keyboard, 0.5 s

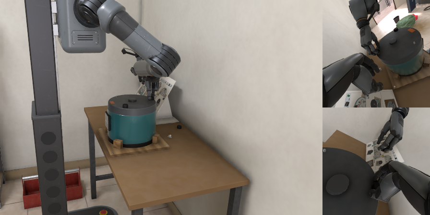R -38 448 1464, 1 100 -1, 9 1 100, 28, tips 17 25 124, 26 69 124, 6 69 124, -13 41 64. L -88 410 1633, 0 100 0, -52 0 85, 29, tips 17 -24 123, 26 -70 125, 6 -69 124, -13 -40 67. Base. Camera 682, 1 33 94, 100 -5 0

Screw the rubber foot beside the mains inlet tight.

R> d3 s1 q38 ring 0 0 3
